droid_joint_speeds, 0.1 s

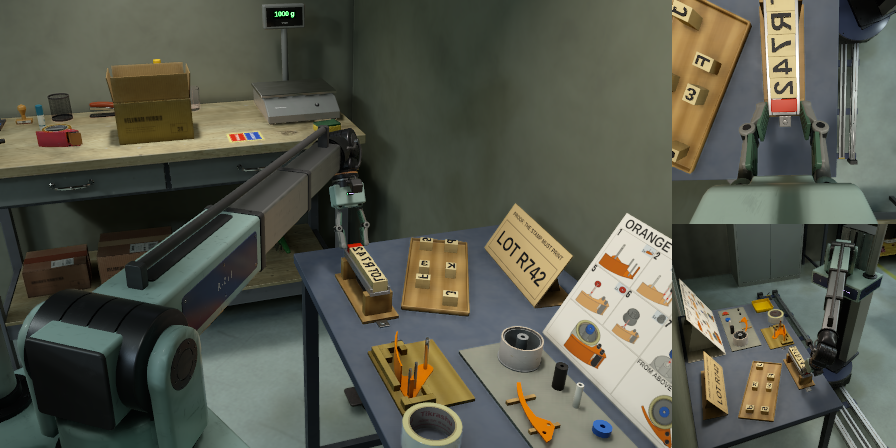R joints -30 87 217 200 -17 -111 143, 758 342 98, -21 -43 -88, -90 43 0, 41. Torso joints 707. Base. Camera -143 -575 773, 61 66 -44, 74 -68 0

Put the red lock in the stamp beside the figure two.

[0.00, 0.00, 0.000, 0.000, 0.00, 0.00, 0.00, 0.54, 0.000, 0.000, 0.000, 0.00]
